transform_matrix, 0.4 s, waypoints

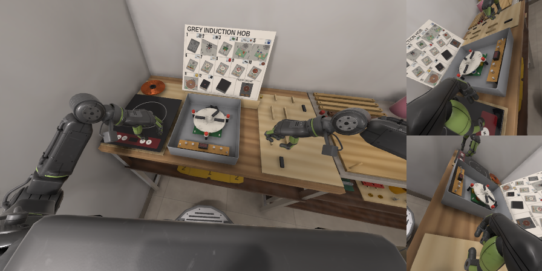R 392 -272 87, 2 0 -100, 50 86 1, 13, tips 17 27 107, 17 66 108, 7 43 74, -10 40 66, -21 39 59. L 399 222 108, 3 -1 -100, -59 81 -3, 37, tips 15 -21 124, 23 -73 125, 7 -72 125, -10 -40 66, -22 -39 60. Base. Head 3 55. Camera 94 3 550, 57 3 -82, 5 -100 0
right matrix: -0.863 0.504 0.021 0.392 0.504 0.863 0.004 -0.272 -0.016 0.015 -1.000 0.087; gripper: 0.013; thumb: 0.017 0.027 0.107; index: 0.017 0.066 0.108; middle: 0.007 0.043 0.074; ring: -0.010 0.040 0.066; little: -0.021 0.039 0.059
left matrix: -0.806 -0.591 0.035 0.399 -0.592 0.806 -0.014 0.222 -0.020 -0.032 -0.999 0.108; gripper: 0.037; thumb: 0.015 -0.021 0.124; index: 0.023 -0.073 0.125; middle: 0.007 -0.072 0.125; ring: -0.010 -0.040 0.066; little: -0.022 -0.039 0.060
base: 0.000 0.000 0.000
head: 0.048 0.957

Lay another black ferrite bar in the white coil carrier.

right matrix: -0.979 0.202 0.004 0.353 0.202 0.979 0.000 -0.321 -0.004 0.001 -1.000 0.035; middle: 0.007 0.043 0.075; ring: -0.010 0.040 0.065
left matrix: -0.806 -0.591 0.035 0.398 -0.592 0.806 -0.014 0.222 -0.020 -0.032 -0.999 0.108; little: -0.021 -0.039 0.060
